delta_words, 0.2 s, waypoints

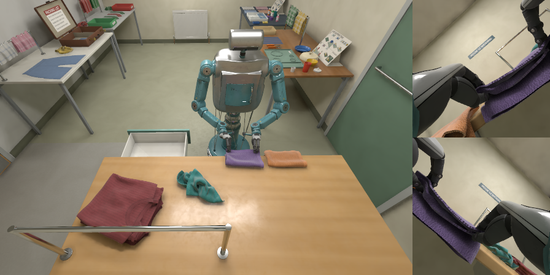R 148 965 813, 10 51 -85, 6 -86 -51, 1, tips 14 32 125, 19 48 124, 5 48 126. L 319 965 801, -10 51 -85, 6 86 51, 2, tips 16 -39 123, 21 -56 125, 4 -56 124. Base. Camera 1793, 0 72 70, 100 1 0

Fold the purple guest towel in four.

R left 1 tipaway 0 close 1t503524492i501487494m500493496 L down 1 away 3 tipnear 1 close 2t501485494i499511496m500504498 B500500500
